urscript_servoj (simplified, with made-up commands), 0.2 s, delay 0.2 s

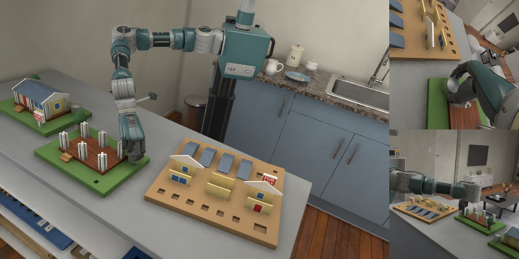R joints 74 77 -88 92 97 -42 -21, 541 -376 927, 0 -3 -100, 87 49 -1, 38, tips 15 19 125, 24 71 125, 6 72 125, -10 41 63, -22 40 56. Torso joints 725. Base. Camera 1323 -265 1538, -85 9 -53, 1 99 15
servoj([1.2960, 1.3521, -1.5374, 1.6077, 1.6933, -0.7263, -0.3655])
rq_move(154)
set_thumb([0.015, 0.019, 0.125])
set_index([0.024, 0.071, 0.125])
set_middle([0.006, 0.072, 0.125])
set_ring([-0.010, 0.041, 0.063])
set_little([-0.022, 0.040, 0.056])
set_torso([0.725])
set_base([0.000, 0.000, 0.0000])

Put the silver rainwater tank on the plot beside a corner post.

servoj([1.2920, 1.3495, -1.5380, 1.6030, 1.6955, -0.7223, -0.3701])
rq_move(152)
set_thumb([0.015, 0.018, 0.125])
set_index([0.024, 0.072, 0.125])
set_middle([0.006, 0.073, 0.125])
set_little([-0.021, 0.040, 0.056])
